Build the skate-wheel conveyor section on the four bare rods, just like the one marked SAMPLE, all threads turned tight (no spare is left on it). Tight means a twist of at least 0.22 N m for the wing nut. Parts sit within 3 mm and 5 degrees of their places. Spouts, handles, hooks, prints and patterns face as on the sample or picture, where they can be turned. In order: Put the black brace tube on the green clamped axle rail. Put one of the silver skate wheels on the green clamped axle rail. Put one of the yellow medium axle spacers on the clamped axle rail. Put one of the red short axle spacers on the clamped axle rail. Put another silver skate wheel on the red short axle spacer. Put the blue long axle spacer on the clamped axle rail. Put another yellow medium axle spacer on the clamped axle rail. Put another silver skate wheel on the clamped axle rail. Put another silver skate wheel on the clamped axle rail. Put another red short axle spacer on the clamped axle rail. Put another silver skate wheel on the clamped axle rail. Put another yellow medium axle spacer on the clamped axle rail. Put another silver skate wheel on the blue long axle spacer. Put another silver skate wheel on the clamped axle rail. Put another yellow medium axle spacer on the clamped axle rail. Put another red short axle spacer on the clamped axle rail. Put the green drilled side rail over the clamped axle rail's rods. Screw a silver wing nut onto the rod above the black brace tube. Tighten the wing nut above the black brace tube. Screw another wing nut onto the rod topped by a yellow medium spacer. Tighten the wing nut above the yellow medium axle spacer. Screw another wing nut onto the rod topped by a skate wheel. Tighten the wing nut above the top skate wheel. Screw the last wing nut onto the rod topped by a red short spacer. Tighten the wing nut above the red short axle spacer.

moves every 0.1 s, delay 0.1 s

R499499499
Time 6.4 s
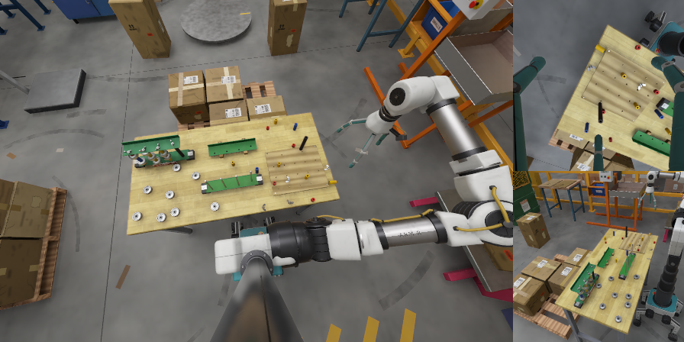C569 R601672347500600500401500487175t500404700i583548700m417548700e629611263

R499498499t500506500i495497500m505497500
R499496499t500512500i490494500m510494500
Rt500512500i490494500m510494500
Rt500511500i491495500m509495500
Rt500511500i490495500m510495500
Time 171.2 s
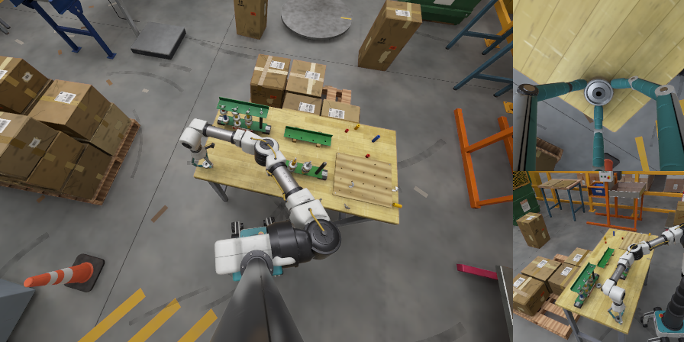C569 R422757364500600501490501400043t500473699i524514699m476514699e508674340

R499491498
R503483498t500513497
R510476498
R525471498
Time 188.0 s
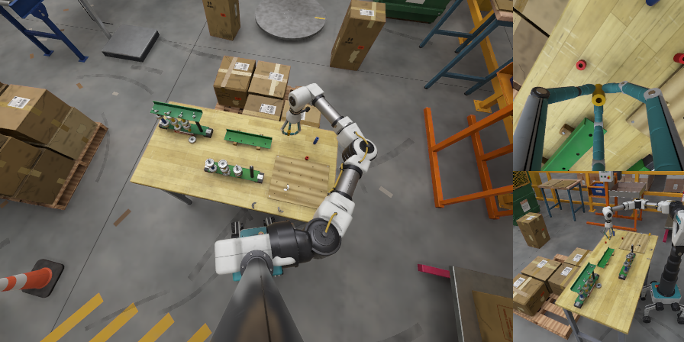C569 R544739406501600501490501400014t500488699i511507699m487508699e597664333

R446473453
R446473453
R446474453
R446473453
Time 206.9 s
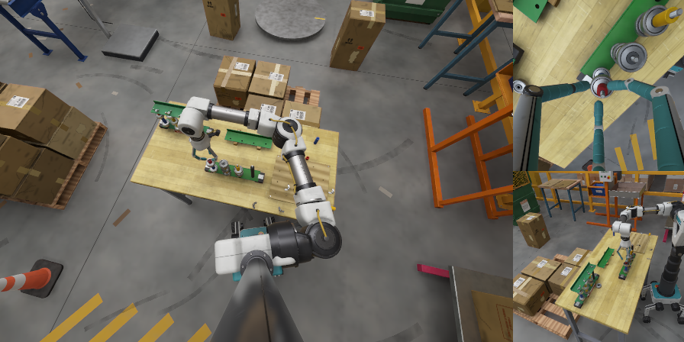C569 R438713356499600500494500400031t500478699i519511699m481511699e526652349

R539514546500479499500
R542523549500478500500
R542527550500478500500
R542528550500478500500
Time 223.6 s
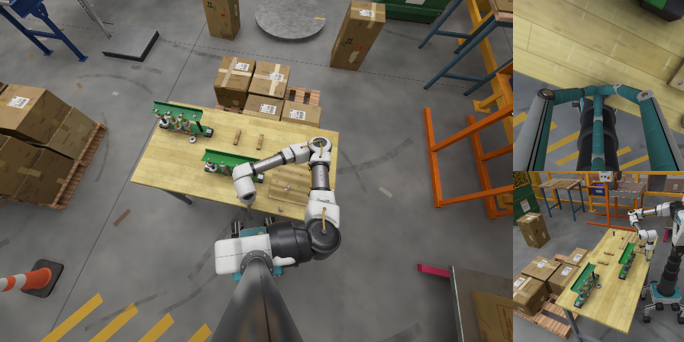C569 R485757305500600500594500466000t500494700i505502700m495502700e564680345

R500484498m507496497
R500488498
hold
hold
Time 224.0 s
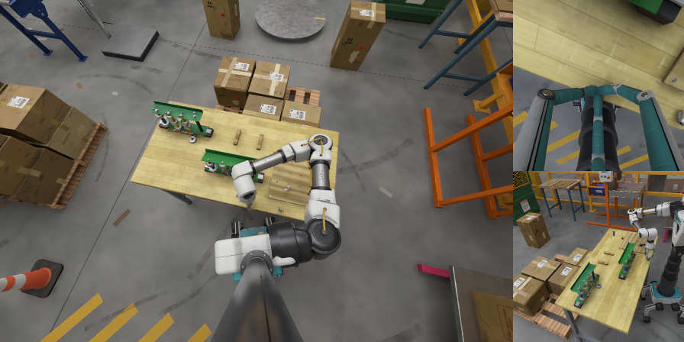C569 R485752305500600500594500466000t500494700i505502700m495502700e563677346

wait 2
R501494499t500503499i496498498m505498498
R503490498t500494500i505503499m496503499
R507489497t500485500i514508500m486508499
R511492495t500482500i517510500m484510500
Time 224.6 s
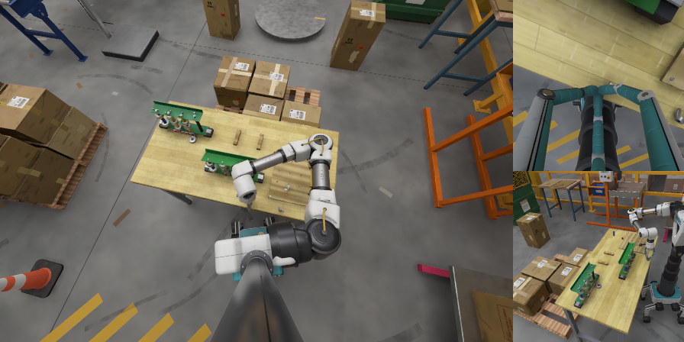C569 R485751305500600500594500466000t500493700i505503700m495502700e564676346

R510496495t500488500
Ri505503500m495503500
hold
hold
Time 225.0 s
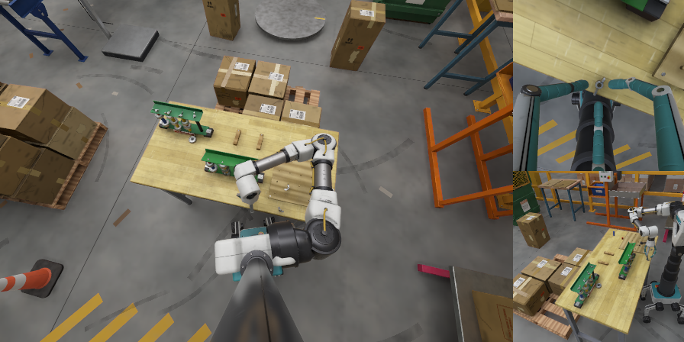C569 R488749304500600500594500466036t500475700i522512700m479512700e566675346

Rt500501500
R499499499
R499500499500501500500
R499505499500503500500
R500511498500506500500
R500518498500506500500
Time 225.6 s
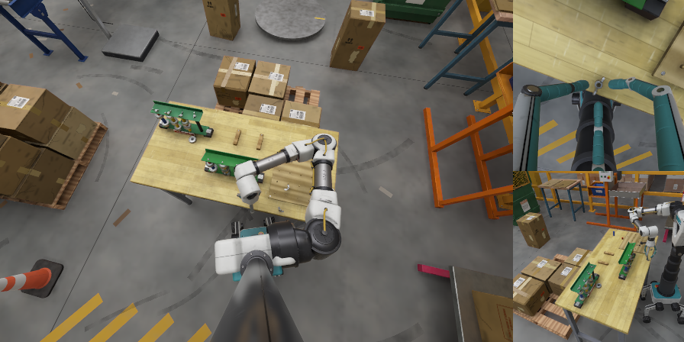C569 R489750304500600500593500464036t500476700i522512700m479512700e566675346

R500522499
R499521499
R499517499
R499511498
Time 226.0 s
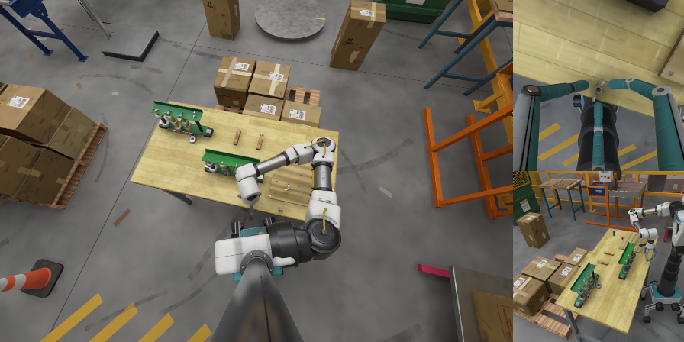C569 R489756303500600500592500460036t500476700i522512700m479512700e567679344

hold
hold
hold
Rt500503500i497499500m503499500
Rt500509500i492496500m507496500
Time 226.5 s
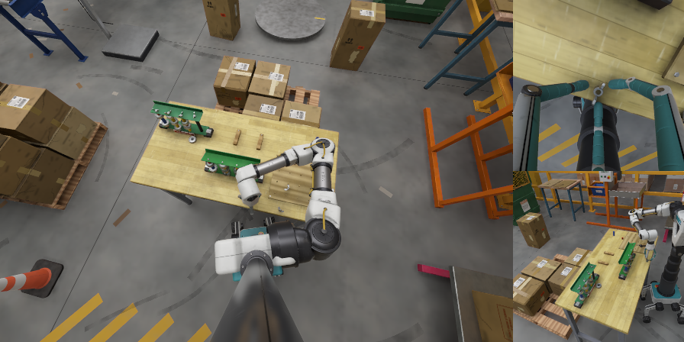C569 R489759303500600500592500460036t500476700i522512700m479512699e567681344

Rt500501500i498499500m502499500
Rt500505498i493496498m507496498
Rt500509497i489494496m511494496
hold
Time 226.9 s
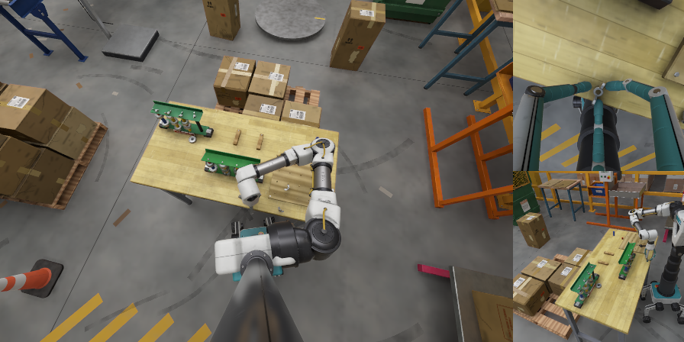C569 R489759303500600500592500460026t500481699i517510699m484509699e567681344

Ri493496498
Rt500505499i494495499m505497499
hold
Rm505496499
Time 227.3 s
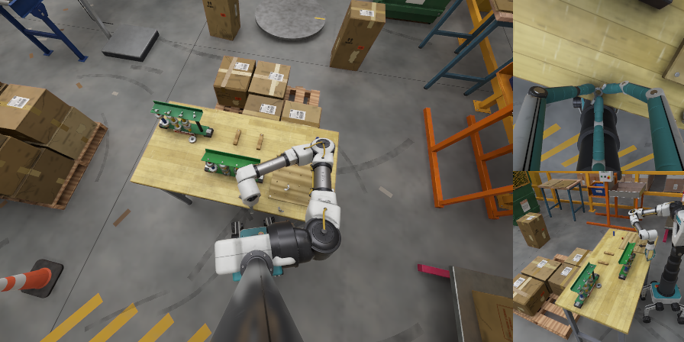C569 R489759303500600500592500460012t500487698i510507698m490506697e567681344

R499498500
R499494500
R499488500
R500478502500501500500
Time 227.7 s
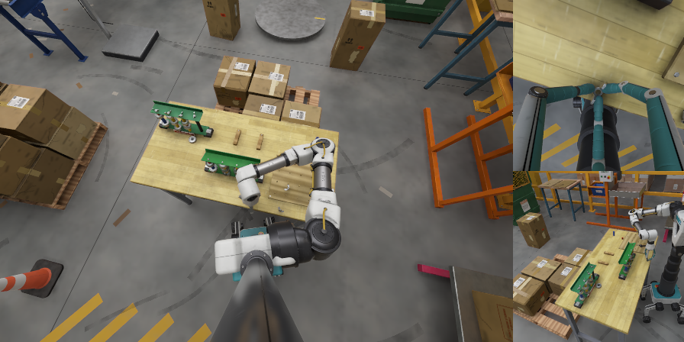C569 R489758303500600500592500460012t500487698i510507698m490506698e567680344

R500469506500502500500
R500459517500504499500
R501450527500506499500e514465504
R501444535500507499500
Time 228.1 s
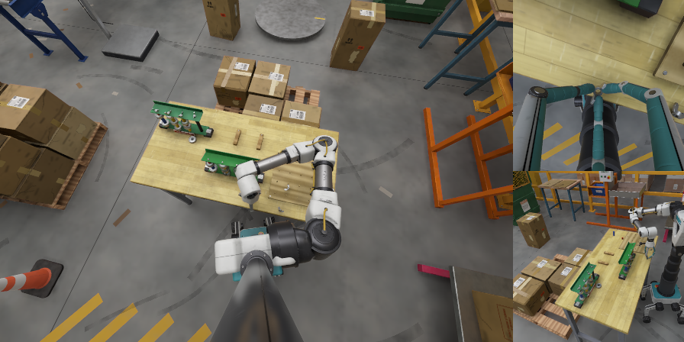C569 R489752305499600500591500459012t500487698i510507698m490506698e568676345

R501441539500508500500
R501440540500508500500
R501440540500509500500i495494497m505498498
R501440541500509500500
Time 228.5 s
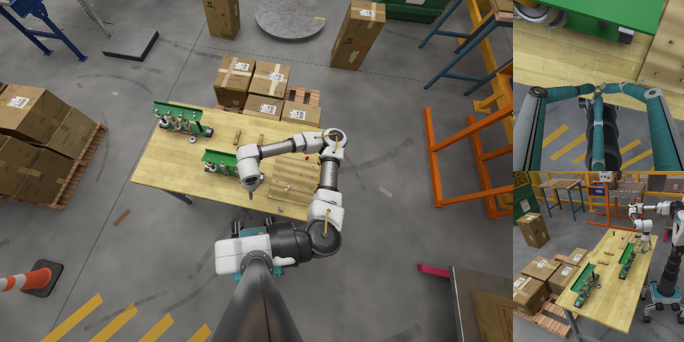C569 R490733317500600500587500451012t500487698i510507698m490506698e573664346

R501442542500509500500
R502451544500509500500
R502463545501510500500
R502478540501509499500
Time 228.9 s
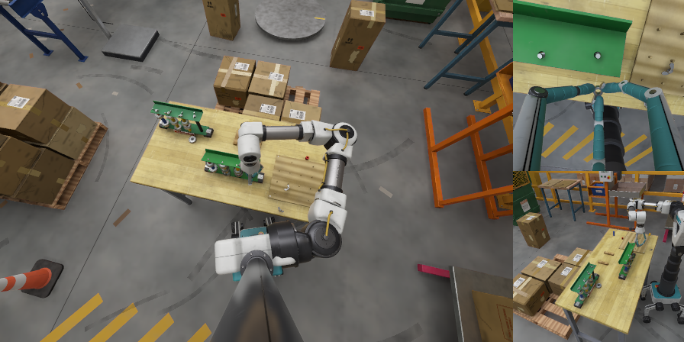C569 R490715330500600499582500443012t500487698i511506698m491506698e577654345

R501489532501507500500
R500496519
R499499509i494496497m504496498
hold
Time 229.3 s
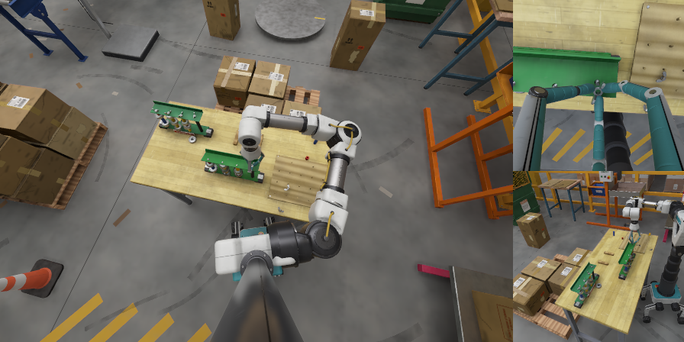C569 R491710342500600500577500436012t500487698i511506698m491506698e578652344

R499500500
hold
hold
R499501498502500501500
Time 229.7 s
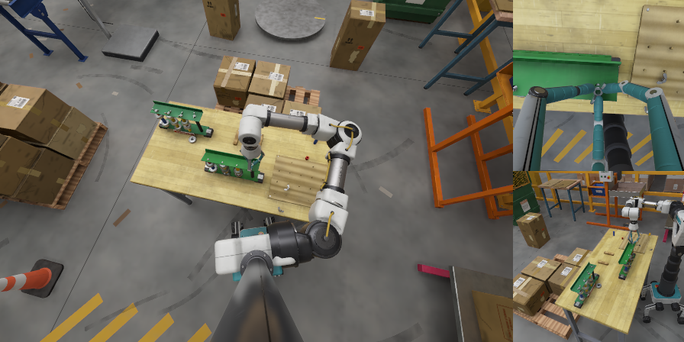C569 R491710343500600500577500436012t500486698i511506697m490505698e578652344

R500503497503500502500
R500505497
R500505498
R499506498
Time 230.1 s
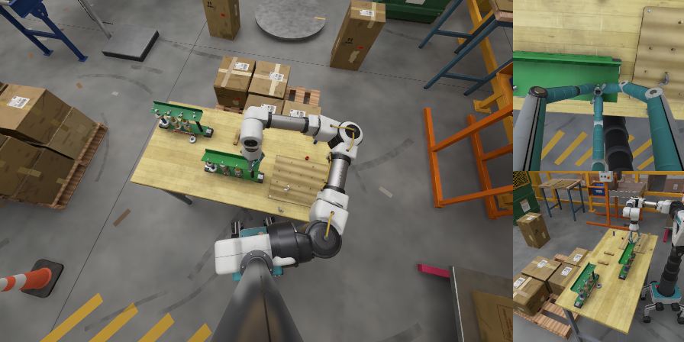C569 R491711343498600502577503436012t500486698i511506697m490505698e579652344

R498506499
R499505499
R499504499
hold
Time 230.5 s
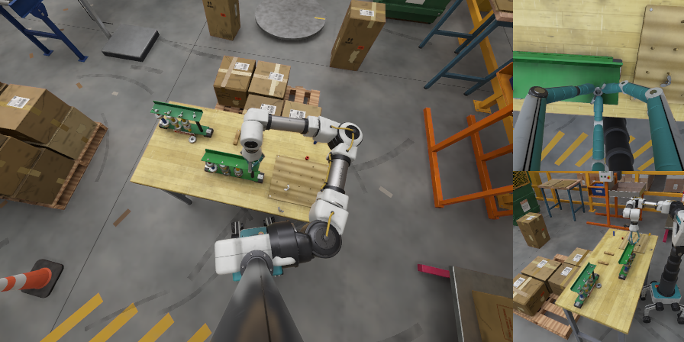C569 R491713343498600502577503436012t500486698i511506697m490505698e580653344

hold
hold
hold
R499501499t500503499i498497499m502499499
R499502498t500501500i500500501m500500501
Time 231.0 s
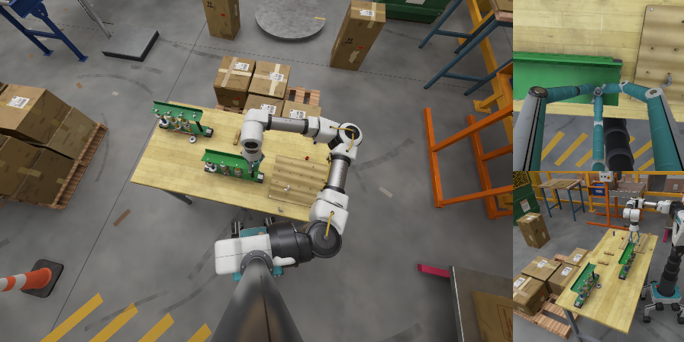C569 R491714343498600503577503436012t500486698i511506697m490506698e580654344

R501500497500500499500t500499500i501500500m499500500
R503498495499500498500t500498500i501501500m498501500
R504496494498500498500t500498500i502501500m498501500
R505496494498500498500t500498500i503502500m497502500
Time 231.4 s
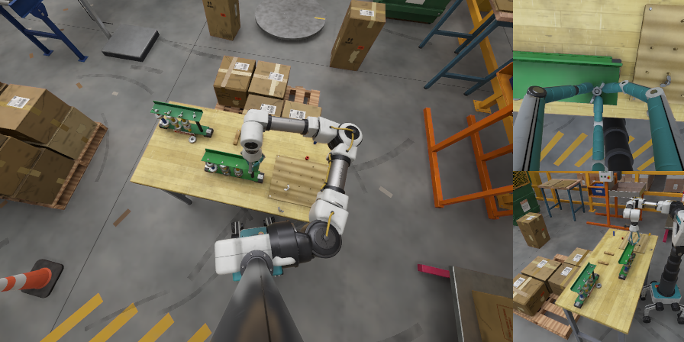C569 R492714342499600502577502436017t500483699i512507698m489506698e580654344

R509496500t500492500i509505501m491505501
R515497504499500499500t500490500i510506501m489506501
R520498503t500491499i508505501m491505501
R522499498t500496500i505502501m495503501e527497488
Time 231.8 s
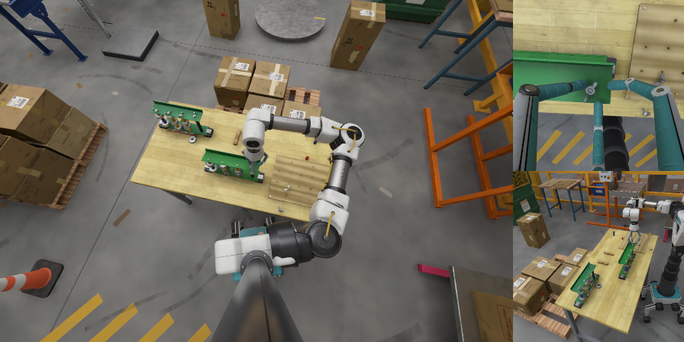C569 R494714342500600501577500436034t500474699i520512699m481511699e582654343

R520499489t500501500e522498489
R515499481m498502501e518499491
R507500475t500505500e510500495
R498499474t500506500i500501500m499501500
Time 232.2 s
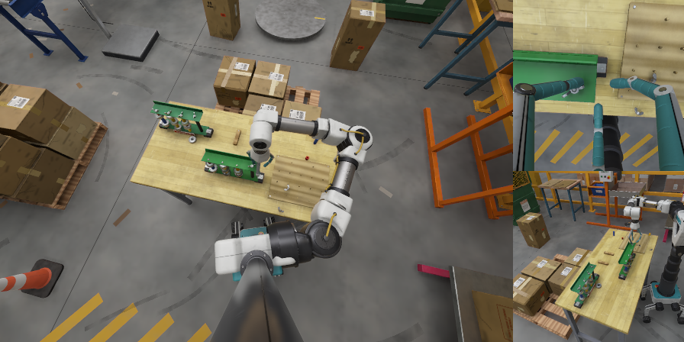C569 R501714339500600500577500436046t500467700i524513700m476514700e588653340

R488499476t500507500
R479500481t500506499
R474500491t500504499
R472500501
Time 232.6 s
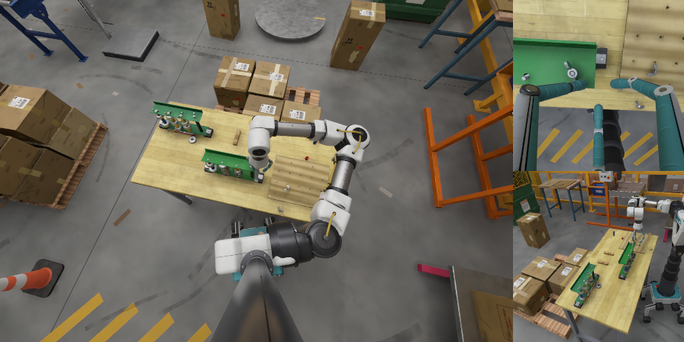C569 R498714333500600500577500436042t500475699i524514700m475514700e585653341

R476499511t500498500
R483499519t500496501
R493499523t500493501
R502499523t500492502
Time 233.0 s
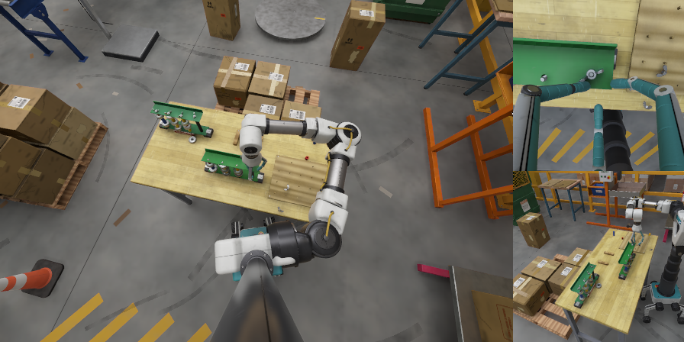C569 R492714336501600500577499436039t500479698i524514700m475514700e578653345

R512500519t500492502
R520500514t500493501
R524500504t500495501
R525500495t500498500
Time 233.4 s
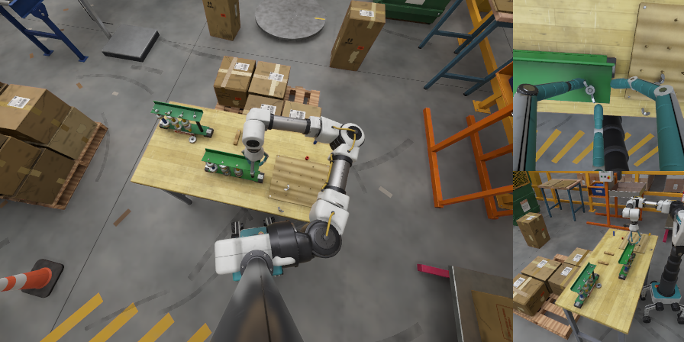C569 R495714342500600500577500436045t500470700i524514700m475514700e582654343

R520499484t500501500
R514499478t500504499
R503499474t500507499
R494500473t500509499
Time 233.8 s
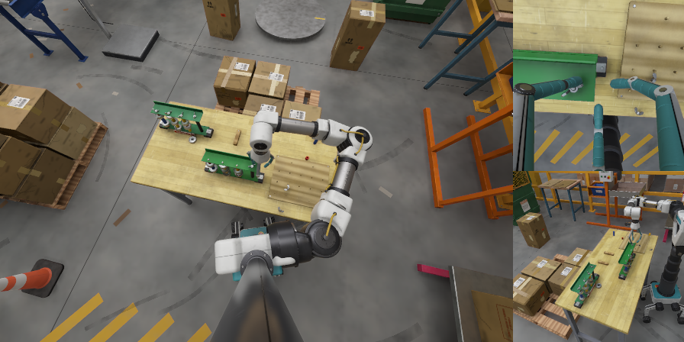C569 R501714339500600501577500436049t500464701i524514700m475514699e588654340

R484500477t500510498
R477500484t500509498
R474499494
R474499505
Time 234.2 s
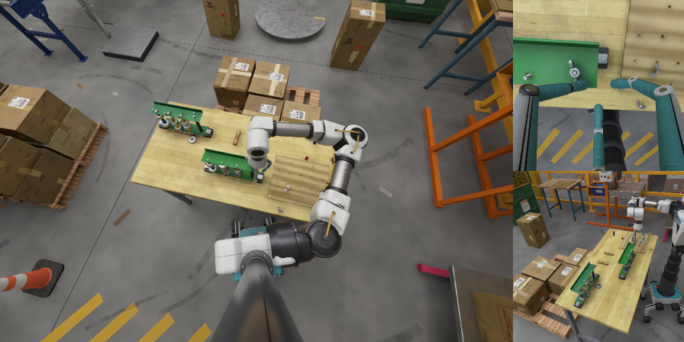C569 R497715333500600500577500436041t500477698i524514700m475514699e584654342

R480499515t500497501
R488499521t500495501
R498499523t500492502
R507499522t500491502
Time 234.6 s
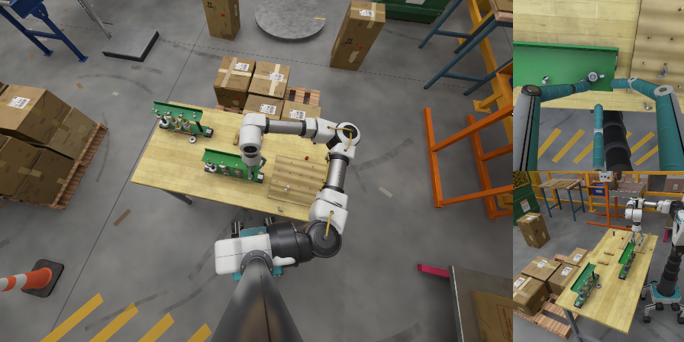C569 R492715338501600500577500436039t500479698i524514700m475514699e578654345

R516500517t500491502
R523500509t500493501
R525500499t500496501
R524500489
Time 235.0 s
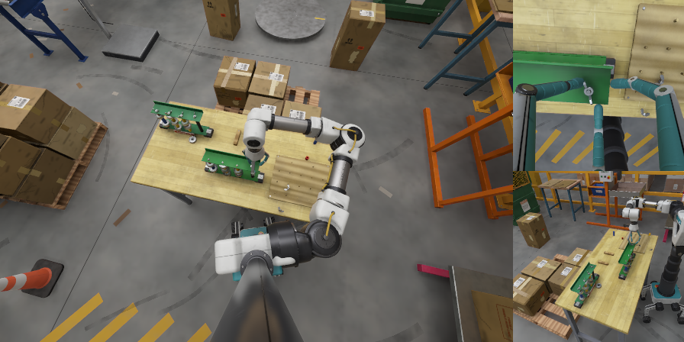C569 R495715342500600500577500436046t500468700i524514700m475514699e583654343

R517500481t500503500
R510500475t500505499e513497494
R499500474t500508499e501497500
R490499474t500509498
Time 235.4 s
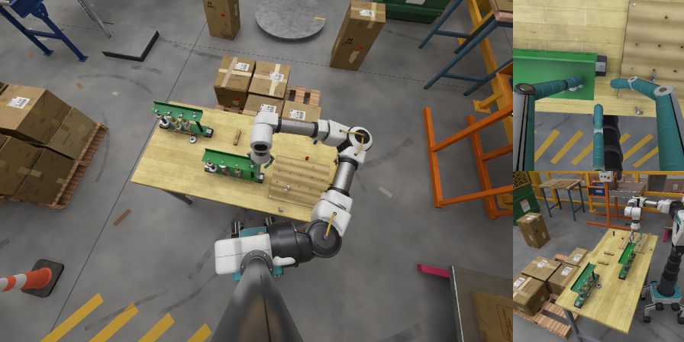C569 R501715338500600501577501436049t500464701i524514700m475514699e588654340

R480499479t500510498
R474499488
R473500500t500502500
R476500510t500499500
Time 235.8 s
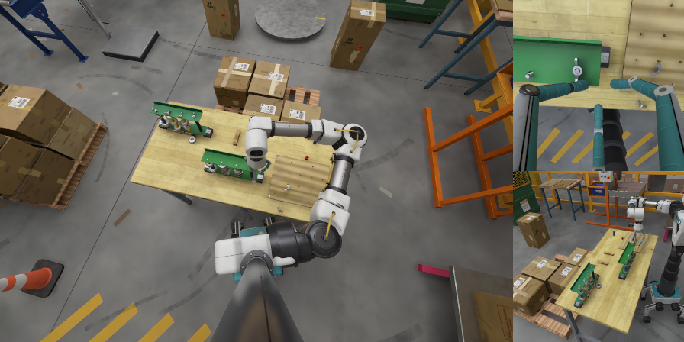C569 R496714333500600500577500436041t500477698i524514700m475514699e583653342

R485500519t500497501
R493499523t500494501
R504499523t500493501
R513499520t500493501
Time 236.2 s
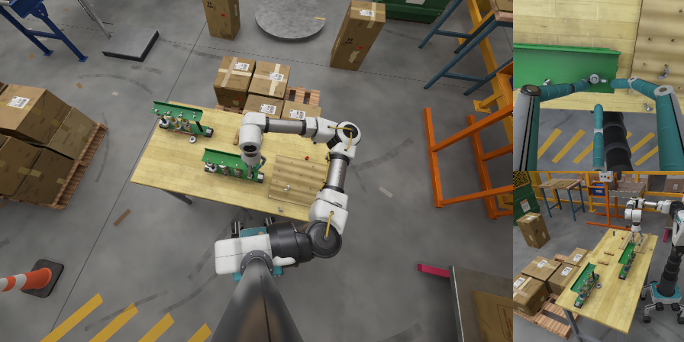C569 R492715338500600500577500436041t500476699i524514700m475514699e578653345

R520499512t500494501
R524499504t500495501
R524500493
R521500484t500501500
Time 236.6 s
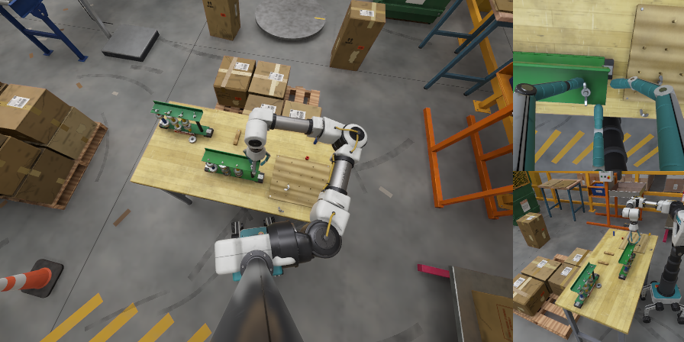C569 R497714342500600500577500436047t500467700i524514700m475514699e584653342

R513500478t500504500
R504499474t500506500
R492499474t500508499
R484499478t500509499
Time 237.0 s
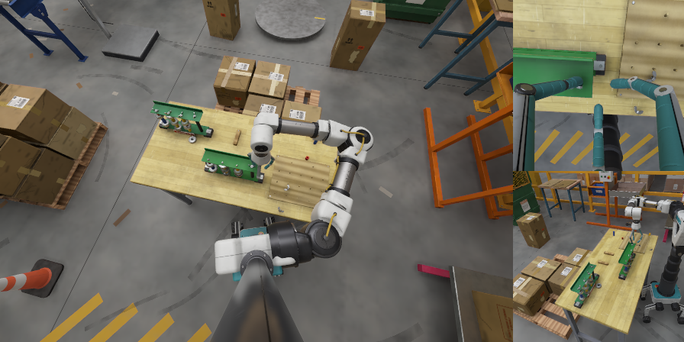C569 R501715337500600501577500436048t500466701i524514700m475514699e589654339

R477499487t500508498
R475499495t500505499
R479499500
Rt500498501
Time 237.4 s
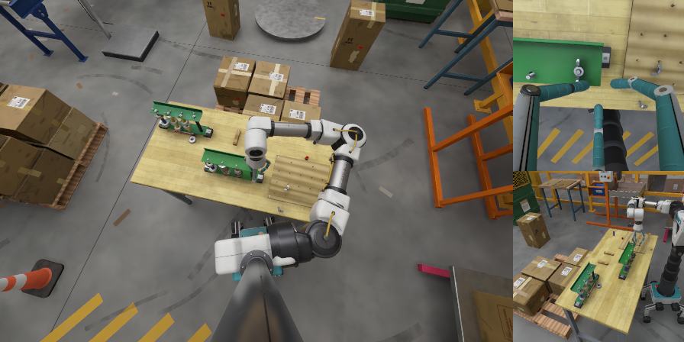C569 R495715333500600500577500436040t500478698i524514700m475514699e582654343

Rt500495501
Rt500493501
Rt500492501
Rt500491501
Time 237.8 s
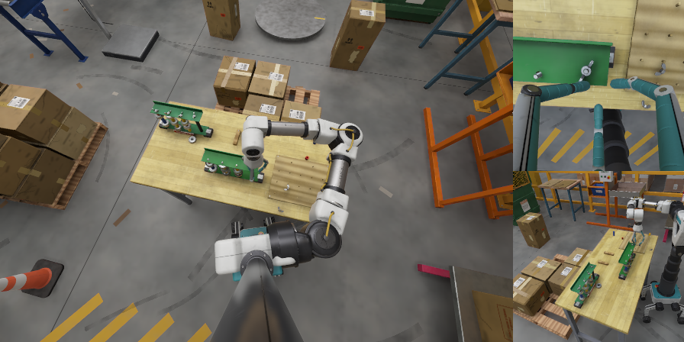C569 R494715334500600500577500436040t500477698i524514700m475514699e580654344

Rt500491502
Rt500492502
Rt500492502
Rt500493501
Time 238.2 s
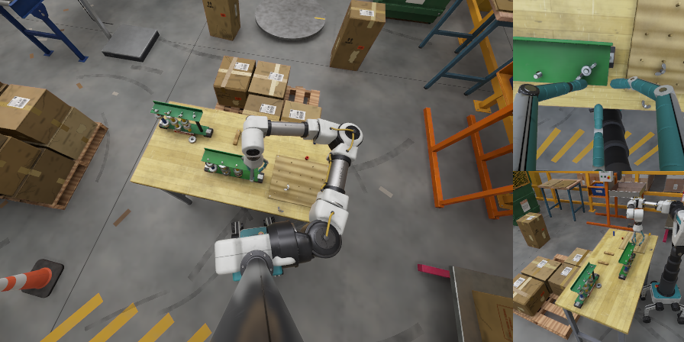C569 R494715334500600500577500436043t500473700i524514700m475514699e580654344

R501500498
R507500495
R514499495
R520499501
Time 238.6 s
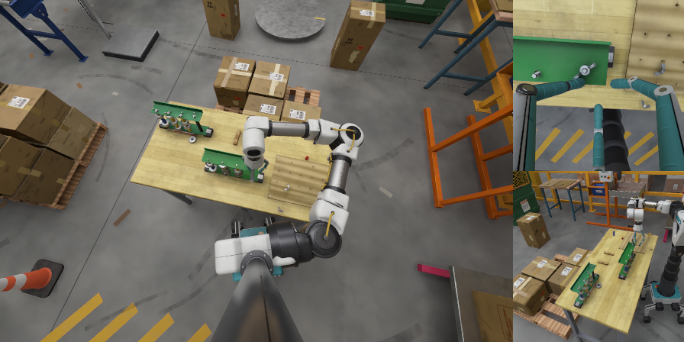C569 R495715333500600500577500436047t500467700i524514700m475514699e581654343

R521499508t500503499
R516499516t500505499
R507499521
R495498522
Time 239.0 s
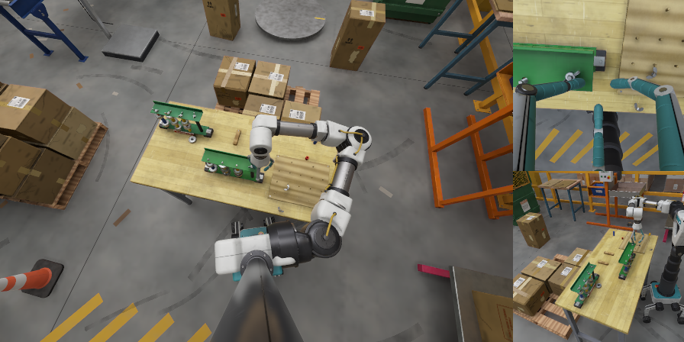C569 R501715335500600500577500436046t500469700i524514700m475514699e588654340

R488498517t500501500
R488499512
R494499504t500496501e501496500
R504499496e511496495
